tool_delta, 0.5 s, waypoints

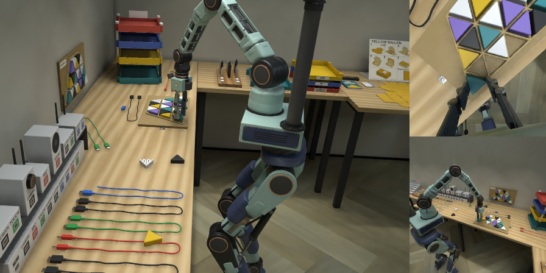R -70 733 1797, 0 100 -1, 50 0 87, 46. Base. Camera 788, 3 43 90, 100 -7 0

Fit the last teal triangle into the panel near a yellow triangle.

R499499511500501500495 B500500500
